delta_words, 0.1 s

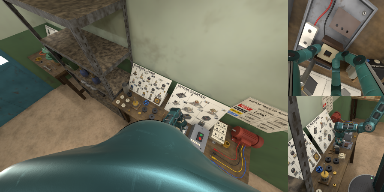R 291 878 218, 2 100 0, -84 2 54, 22, tips 0 -44 153, 6 4 152, -6 3 151. Base. Camera 912, 0 85 52, 100 0 0

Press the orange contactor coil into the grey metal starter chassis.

R right 0 open 7t500488500i488493492m512493492 B500500500
